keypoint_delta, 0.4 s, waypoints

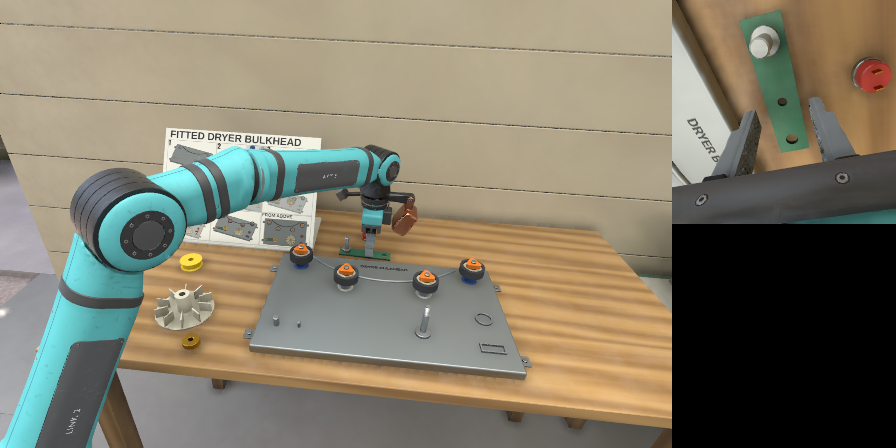R 110 566 865, 0 100 0, 16 0 99, 46. Camera 595, 2 50 86, 100 -4 0

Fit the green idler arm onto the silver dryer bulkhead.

R500515499501501500500500501
